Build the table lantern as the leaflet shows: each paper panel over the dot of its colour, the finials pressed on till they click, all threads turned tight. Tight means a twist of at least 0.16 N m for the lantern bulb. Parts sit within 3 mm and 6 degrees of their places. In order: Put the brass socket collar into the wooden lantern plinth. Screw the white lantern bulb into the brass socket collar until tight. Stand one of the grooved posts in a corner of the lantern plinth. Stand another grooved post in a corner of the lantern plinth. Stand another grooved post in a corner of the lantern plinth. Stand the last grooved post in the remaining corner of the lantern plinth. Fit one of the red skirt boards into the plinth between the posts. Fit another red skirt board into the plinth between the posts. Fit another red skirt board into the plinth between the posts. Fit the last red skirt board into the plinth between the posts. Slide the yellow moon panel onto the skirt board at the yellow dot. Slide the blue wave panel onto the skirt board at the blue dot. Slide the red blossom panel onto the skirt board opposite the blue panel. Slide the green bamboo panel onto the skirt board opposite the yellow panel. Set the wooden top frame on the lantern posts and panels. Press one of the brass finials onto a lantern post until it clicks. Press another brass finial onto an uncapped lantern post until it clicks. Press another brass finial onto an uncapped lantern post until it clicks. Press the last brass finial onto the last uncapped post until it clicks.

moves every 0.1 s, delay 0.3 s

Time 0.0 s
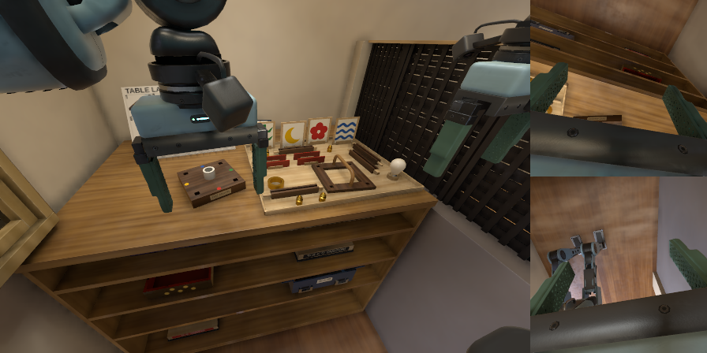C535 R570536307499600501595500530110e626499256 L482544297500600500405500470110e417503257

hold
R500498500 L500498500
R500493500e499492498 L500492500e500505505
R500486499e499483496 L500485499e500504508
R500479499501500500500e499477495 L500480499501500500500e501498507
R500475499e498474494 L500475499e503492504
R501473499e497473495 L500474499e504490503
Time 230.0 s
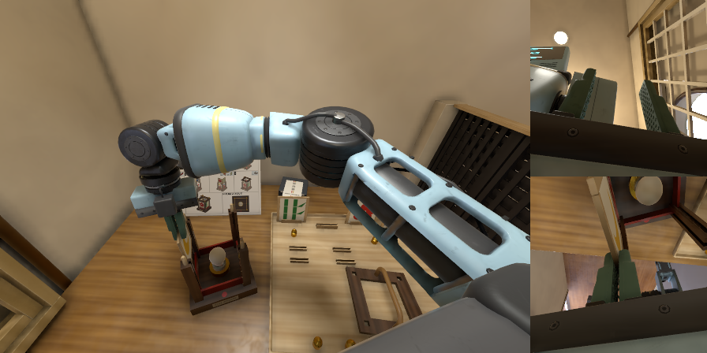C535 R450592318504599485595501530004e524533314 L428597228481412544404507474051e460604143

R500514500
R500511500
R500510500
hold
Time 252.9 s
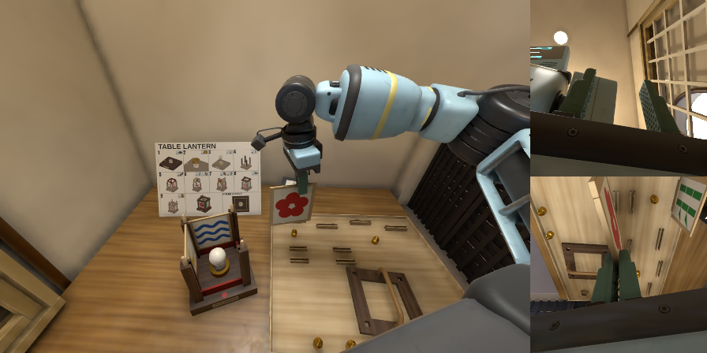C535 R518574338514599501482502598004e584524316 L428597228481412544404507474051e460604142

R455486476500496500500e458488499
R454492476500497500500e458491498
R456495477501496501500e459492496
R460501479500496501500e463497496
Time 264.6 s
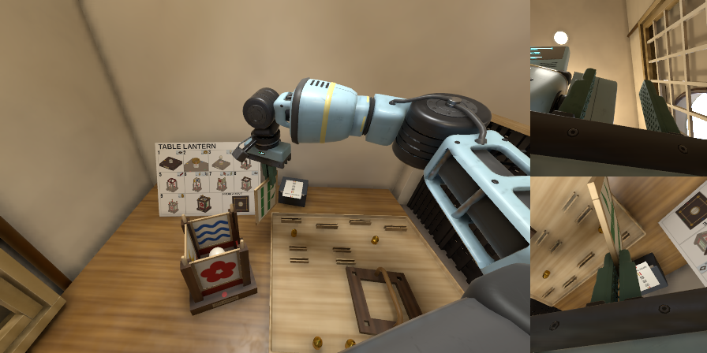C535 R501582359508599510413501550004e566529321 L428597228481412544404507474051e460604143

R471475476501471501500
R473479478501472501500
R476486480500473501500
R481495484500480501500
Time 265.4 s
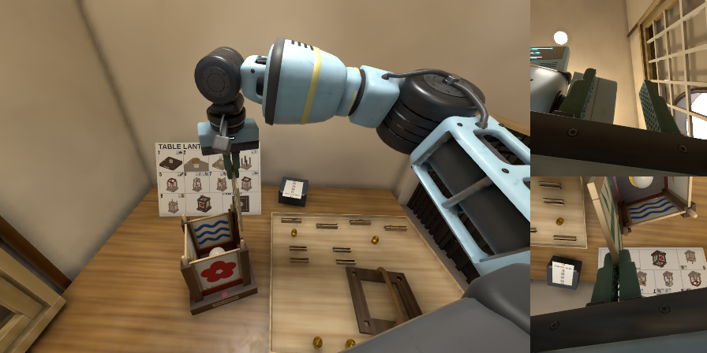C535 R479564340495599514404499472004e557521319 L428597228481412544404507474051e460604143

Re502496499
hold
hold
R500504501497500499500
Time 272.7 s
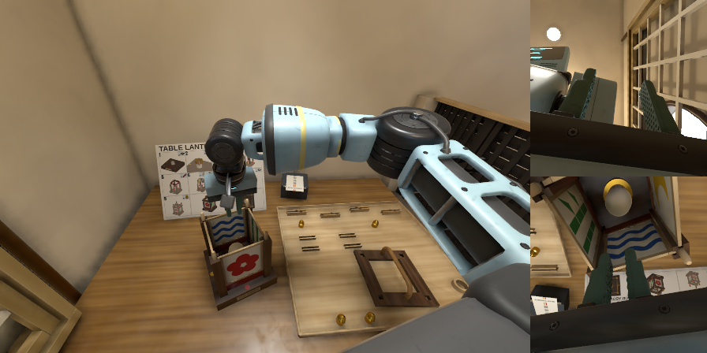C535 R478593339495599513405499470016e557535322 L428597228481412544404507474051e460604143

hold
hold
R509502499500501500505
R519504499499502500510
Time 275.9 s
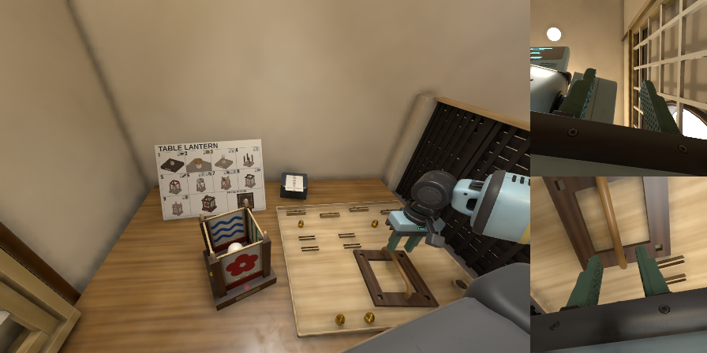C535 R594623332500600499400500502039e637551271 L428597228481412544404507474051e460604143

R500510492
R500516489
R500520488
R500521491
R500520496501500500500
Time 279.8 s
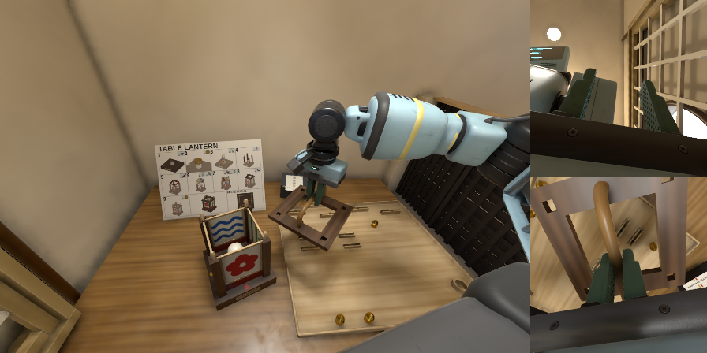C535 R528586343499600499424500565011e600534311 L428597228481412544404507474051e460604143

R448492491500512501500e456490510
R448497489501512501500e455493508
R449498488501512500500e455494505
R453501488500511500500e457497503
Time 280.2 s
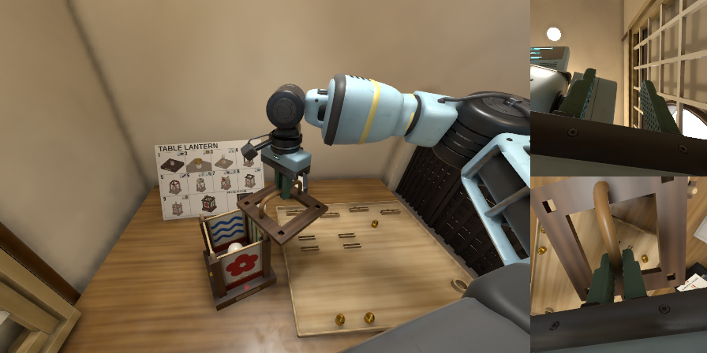C535 R506579340500600498438501578011e582528317 L428597228481412544404507474051e460604143

R457502489500510501500e461498501
R467502491500508501500e470500500
R477502493500506500500e478499499
R488500496
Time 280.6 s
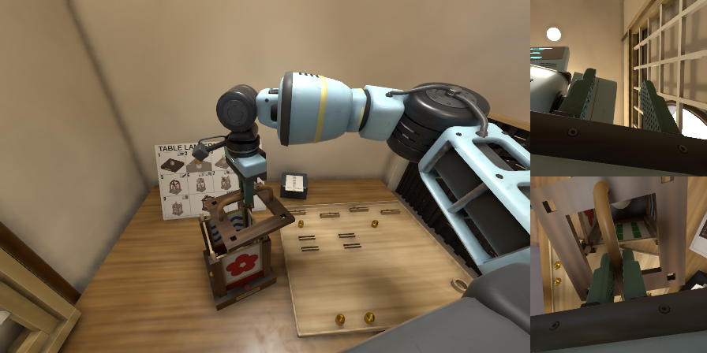C535 R485578335499600499452501588011e563526320 L428597228481412544404507474051e460604143

hold
hold
R501500501
hold
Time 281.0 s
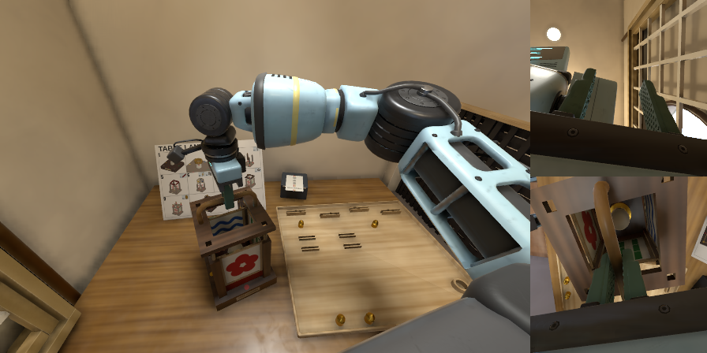C535 R477579332499600499459501591011e552525320 L428597228481412544404507474051e460604143

hold
R500501500
R501503500
R501505500
R501505500
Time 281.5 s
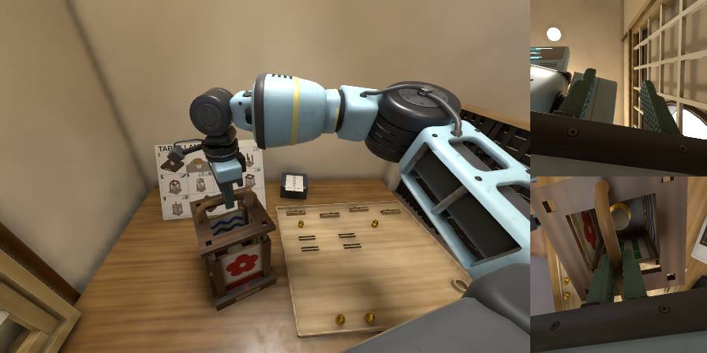C535 R477579333499600499459501591011e553525320 L428597228481412544404507474051e460604143

R501505500
R500505500
R500506499
R500506499
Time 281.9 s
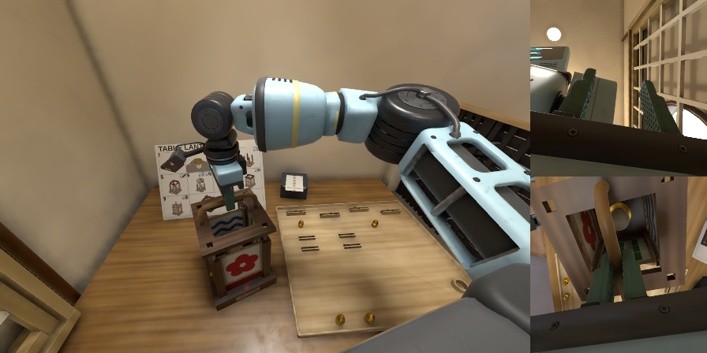C535 R477581333499600499459501591011e553526320 L428597228481412544404507474051e460604143

R500505500
R500504500
R500505500
R500506500
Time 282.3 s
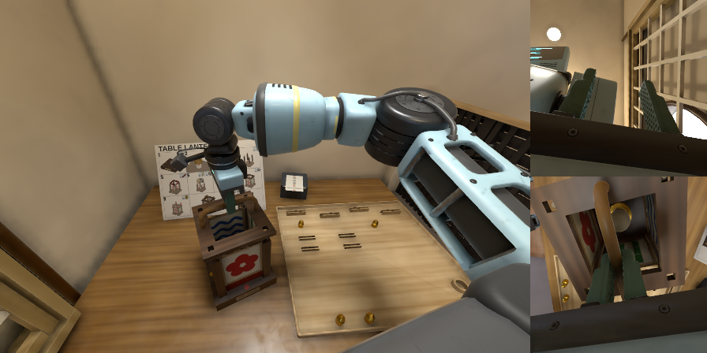C535 R477584333499600499459501591011e553528320 L428597228481412544404507474051e460604143

R500506500
R500505500
R500505500
R500505500
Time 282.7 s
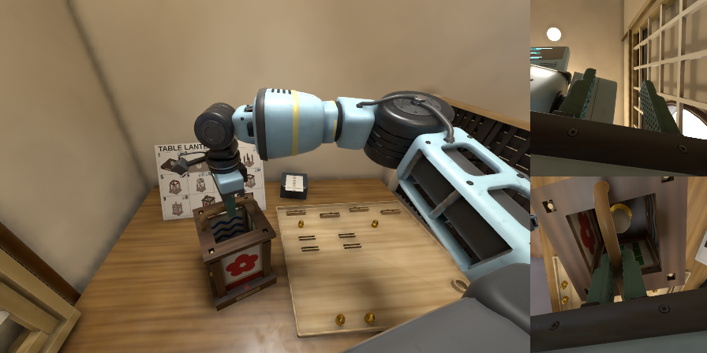C535 R477586333499600499459501591011e553529321 L428597228481412544404507474051e460604143

R500505500
R500505500
R501505499
R501506499
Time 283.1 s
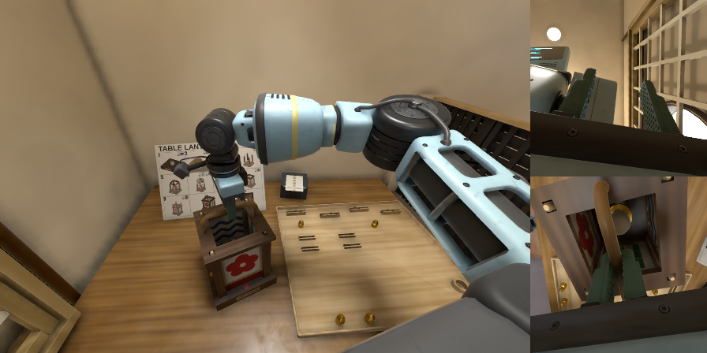C535 R477588333499600499459501591011e553530321 L428597228481412544404507474051e460604143

R500506500500499500500
R500500500500500500500
hold
hold
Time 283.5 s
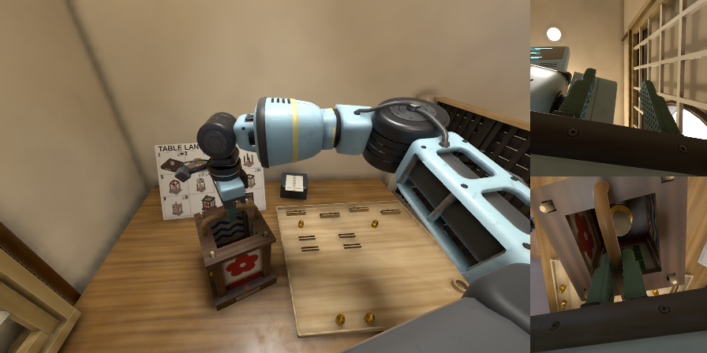C535 R477590333499600499459501591011e553531321 L428597228481412544404507474051e460604143

hold
hold
hold
R500500500500500500523
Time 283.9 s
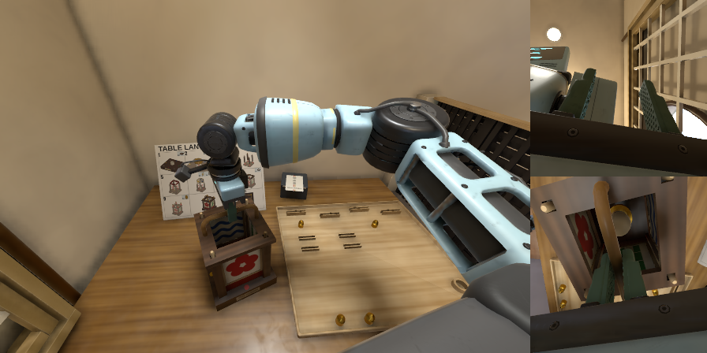C535 R477590333499600499459500591011e553531321 L428597228481412544404507474051e460604143

hold
hold
hold
hold
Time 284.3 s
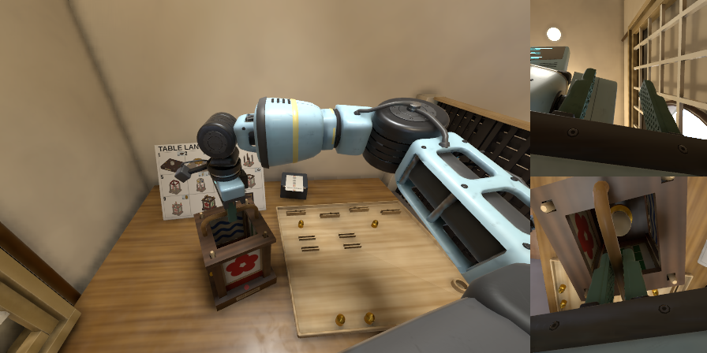C535 R477590333499600499459500591019e553531321 L428597228481412544404507474051e460604143

hold
R500491500
R502481501
R511475504
R523477508500500500503
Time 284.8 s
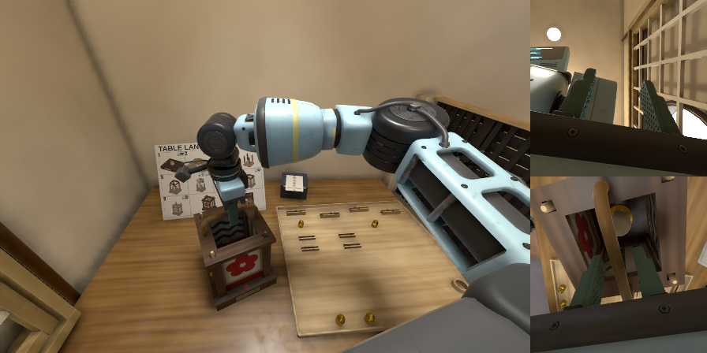C535 R477590333499600499459501591034e553531321 L428597228481412544404507474051e460604143

R537487513e533494498
R546498517499501500500e541499498
R550508517e544505497
R550514517500501499504
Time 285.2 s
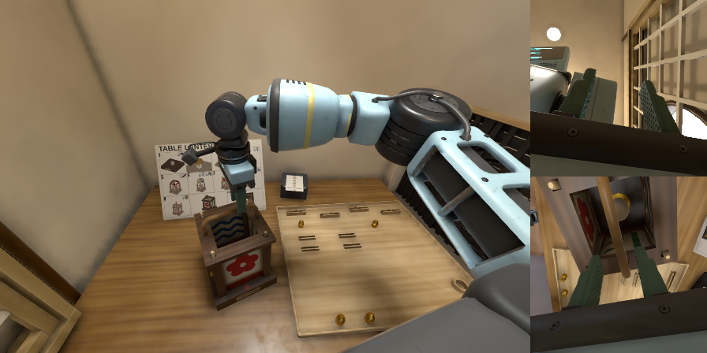C535 R484580335498600499459500591037e558528321 L428597228481412544404507474051e460604143

R549516516501501499500
R548521516500502499500
R547522516
R546522516e533511489
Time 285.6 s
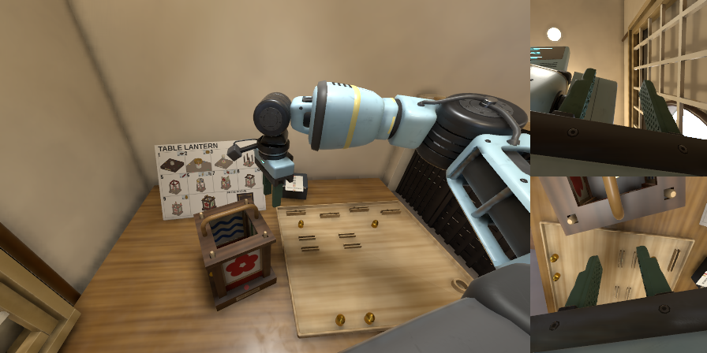C535 R505584342498600499460500592041e576529319 L428597228481412544404507474051e460604143

R546522516500501500500e531510488
R547522516e529511487
R547523515500501499500
R547522516500501499500
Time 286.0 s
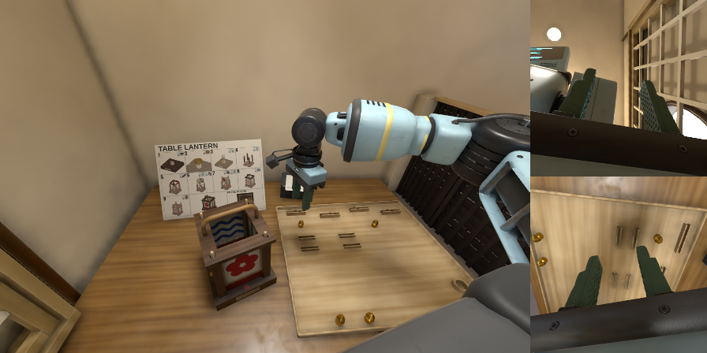C535 R525593349499600499461500592041e592535315 L428597228481412544404507474051e460604143

R546523516500502500500
R546523516
R546522515
R547522516500501499500e514507490
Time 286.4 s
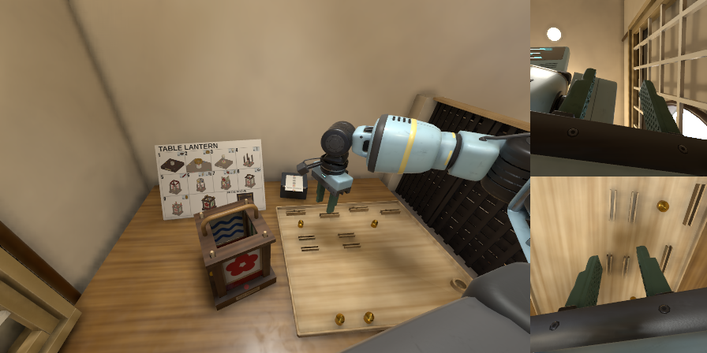C535 R546604357499600499463501593041e604541310 L428597228481412544404507474051e460604143

R547522516e511505492
R546522516500501500500
R546522515
R546523515501501500500
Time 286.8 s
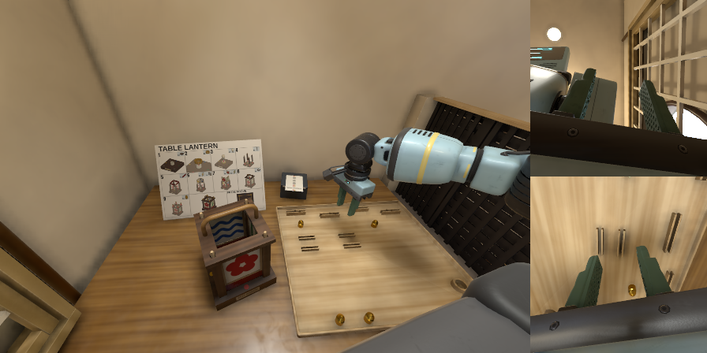C535 R566613363500600499465501594041e612545305 L428597228481412544404507474051e460604143

R546523516501502499500
R546522516
R543521515500501500500
R539519513e492508506
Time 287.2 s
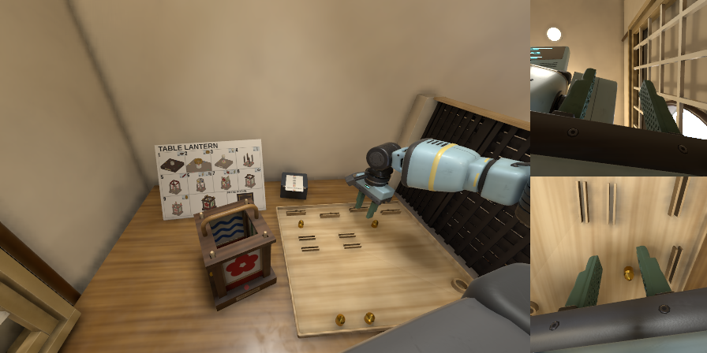C535 R586623370499600500466500594041e615549302 L428597228481412544404507474051e460604143

R530515510e492506506
R521510508
R511506504
hold
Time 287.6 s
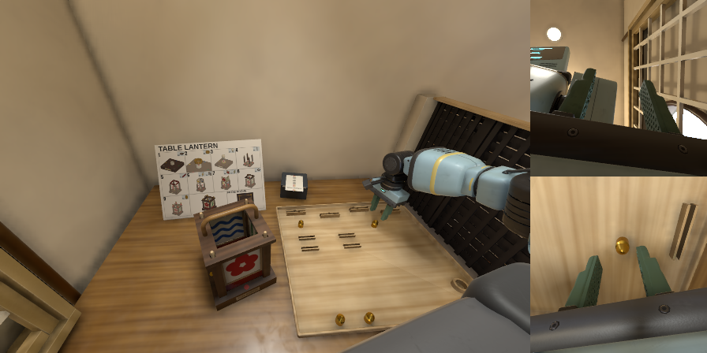C535 R604632376499600499468500595041e613554303 L428597228481412544404507474051e460604143

hold
hold
R495505500
R491510499
R490516499
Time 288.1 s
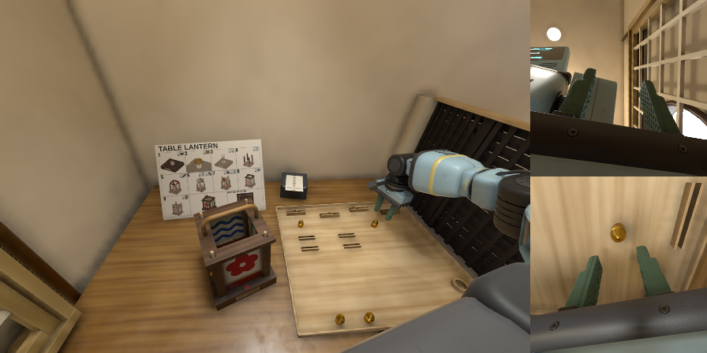C535 R608634378500600500468500595041e612556305 L428597228481412544404507474051e460604143

R493519499500501500500
R497519499
R499516499
R500509500
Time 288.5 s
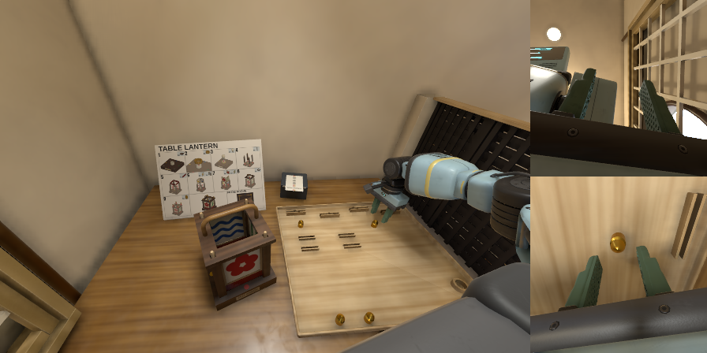C535 R605638378500600500468500595041e611557305 L428597228481412544404507474051e460604143

R500503500
hold
R500500500500500500460
hold
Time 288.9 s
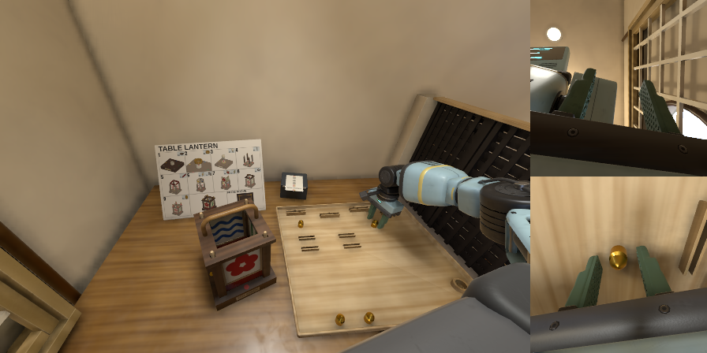C535 R605644377500600500468500595041e609561306 L428597228481412544404507474051e460604143

hold
hold
hold
hold
hold
